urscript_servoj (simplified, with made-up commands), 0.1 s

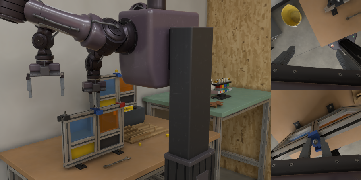R joints 113 2 -130 95 -50 20 22, 459 1 999, 0 0 -100, -36 -93 0, 23. L joints 147 68 -140 130 -82 16 -66, 363 306 1115, 0 0 -100, -50 -87 0, 110. Torso joints 838. Base. Camera -686 856 1344, 70 -69 -19, -71 -71 -1
right: servoj([1.9781, 0.0380, -2.2644, 1.6494, -0.8681, 0.3549, 0.3893])
right: rq_move(202)
left: servoj([2.5629, 1.1952, -2.4519, 2.2614, -1.4280, 0.2866, -1.1602])
left: rq_move(0)
set_torso([0.838])
set_base([0.000, 0.000, 0.0000])

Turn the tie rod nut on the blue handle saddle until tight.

right: servoj([1.9812, 0.0366, -2.2653, 1.6488, -0.8687, 0.3595, -0.0996])
left: servoj([2.5634, 1.1940, -2.4510, 2.2611, -1.4283, 0.2882, -1.1597])
